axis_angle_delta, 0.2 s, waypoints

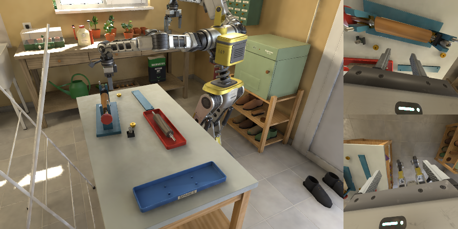R 436 31 412, 0 0 -100, 0 -100 0, 110. L 207 685 210, 0 0 -100, 91 -41 0, 51. Base. Camera -908 1183 720, 66 -56 -51, -65 -76 0

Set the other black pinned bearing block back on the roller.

right position: 0.0 0.0 0.0
left position: -5.0 0.5 -2.0; rotation: -0.94 0.33 -0.13 0.1
base: 0.0 0.0 0.0
